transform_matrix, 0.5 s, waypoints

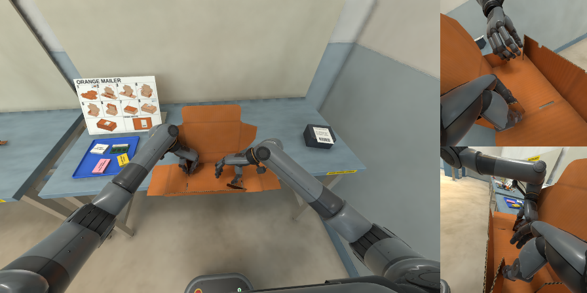R 480 -56 924, -23 29 -93, 50 85 14, 50, tips 17 15 124, 27 81 125, 6 81 125, -16 81 121. L 558 99 876, -19 6 -98, -7 99 7, 0, tips 18 -30 123, 23 -43 122, 6 -44 122, -13 -47 121. Base. Camera 124 -6 1495, 68 -5 -73, -7 -100 0
right matrix: -0.833 0.503 -0.229 0.480 0.436 0.853 0.288 -0.056 0.340 0.140 -0.930 0.924; gripper: 0.050; thumb: 0.017 0.015 0.124; index: 0.027 0.081 0.125; middle: 0.006 0.081 0.125; ring: -0.016 0.081 0.121
left matrix: -0.978 -0.074 -0.195 0.558 -0.087 0.995 0.056 0.099 0.189 0.071 -0.979 0.876; gripper: 0.000; thumb: 0.018 -0.030 0.123; index: 0.023 -0.043 0.122; middle: 0.006 -0.044 0.122; ring: -0.013 -0.047 0.121
base: 0.000 0.000 0.000

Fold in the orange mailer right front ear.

right matrix: -0.836 0.502 -0.220 0.482 0.436 0.852 0.289 -0.101 0.333 0.146 -0.932 0.966; gripper: 0.096; thumb: 0.018 -0.016 0.121; index: 0.029 0.102 0.125; middle: 0.006 0.106 0.125; ring: -0.018 0.104 0.121
left matrix: -0.975 -0.070 -0.210 0.558 -0.082 0.995 0.051 0.100 0.205 0.067 -0.976 0.863; thumb: 0.019 -0.054 0.114; index: 0.022 -0.032 0.116; middle: 0.006 -0.040 0.120
base: 0.000 0.000 -0.001
